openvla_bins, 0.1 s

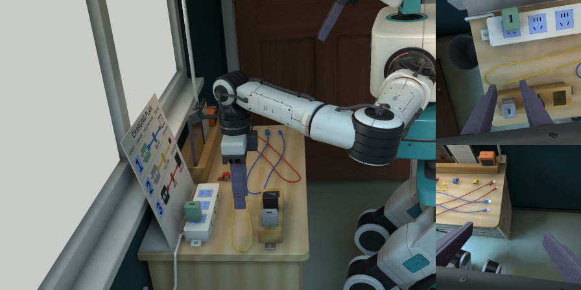R 335 -354 1622, -43 84 35, 18 -30 94, 128. L 52 117 1132, 9 89 44, 13 -45 88, 42. Camera 709, -10 -89 -44

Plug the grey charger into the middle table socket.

128 128 128 128 128 128 255 141 129 125 128 128 128 83
